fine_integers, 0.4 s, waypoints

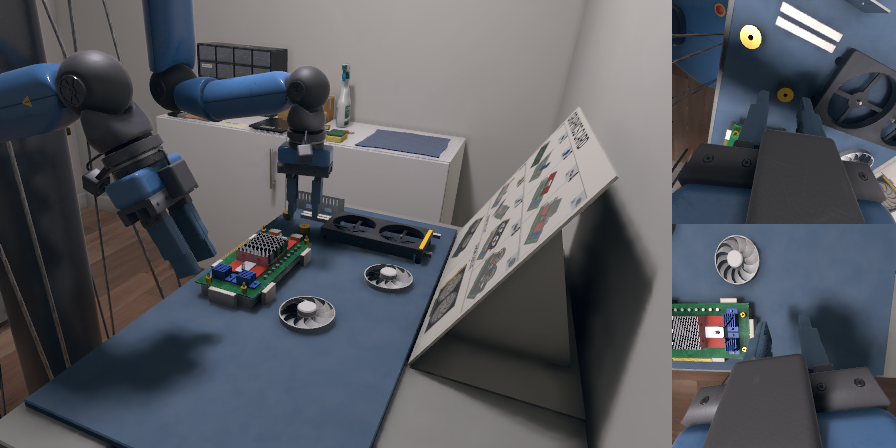R 399 -162 970, 46 8 -88, 17 -99 0, 34. L 388 179 913, 0 0 -100, 97 23 0, 35. Base. Camera 738 -577 1253, -32 86 -41, 93 37 6
39930,-16196,96955,-29933,-2578,-7442,3436,38767,17944,91312,19471,24602,3,3506,0,0,0

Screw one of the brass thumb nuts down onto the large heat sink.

39914,-16189,96937,-29938,-2571,-7439,3436,38887,17923,88285,19468,24597,1,3506,-10,1,0
